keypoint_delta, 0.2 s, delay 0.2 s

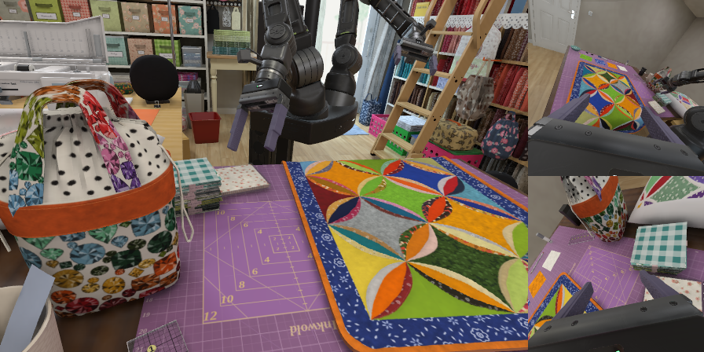R -18 229 593, -23 75 -62, -74 28 61, 100. L 515 94 1042, -29 36 -89, -95 -21 22, 110. Camera 375, 2 46 89, 100 -5 0

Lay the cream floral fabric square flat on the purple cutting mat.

R502521525435532524478496574 L500500500
